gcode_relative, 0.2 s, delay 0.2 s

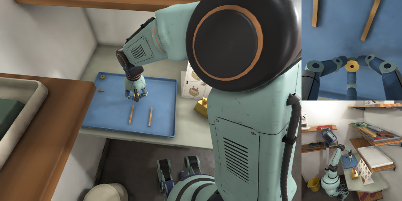R 417 233 48, 4 1 -100, 46 89 3, 22, tips 0 -17 147, 16 10 146, -17 10 146. Base. Head -7 59. Camera 49 203 597, 51 -6 -86, -11 -99 0

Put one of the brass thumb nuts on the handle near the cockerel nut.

G91 G1 X-10.0 Y-38.0 Z26.3 A-0.9 B-8.7 C7.7 S6.8
M100 (index) 1.1 -0.6 0.8
M100 (middle) 0.7 1.0 0.1
